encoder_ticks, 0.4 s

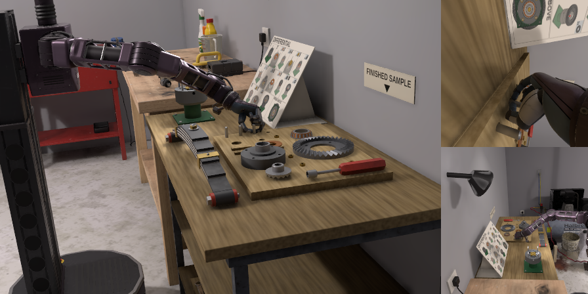R joints 87 36 -120 65 38 -56 48, 648 -361 26, 0 -67 -74, 100 0 0, 1, tips 15 29 90, 17 46 92, 6 37 57, -8 33 51, -18 33 46. Torso joints 641. Base. Camera 180 -1933 514, 21 93 -31, 97 -24 -7
3037,2462,679,2786,2483,1412,2597,1,15,29,90,17,46,92,6,37,57,-8,33,51,-18,33,46,641,0,0,2048

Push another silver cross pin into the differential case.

3044,2466,680,2794,2486,1407,2592,0,15,32,89,16,42,89,6,37,54,-8,34,48,-18,34,44,641,0,0,2048
